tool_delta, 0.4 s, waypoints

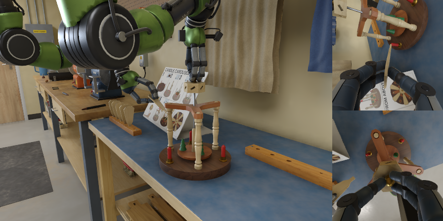R 81 81 733, 0 100 0, 26 0 -97, 6, tips 0 -11 146, 12 11 146, -12 13 146. L -57 178 904, 78 52 -33, -52 85 10, 0, tips 0 7 145, 12 -9 146, -12 -9 146. Base. Camera 361, -1 24 97, 100 3 0

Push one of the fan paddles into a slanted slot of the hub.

R500500500500500500494t500503498i500497498m500496498 L524466502526508473501t500485493i500513494m500513494 B500500500
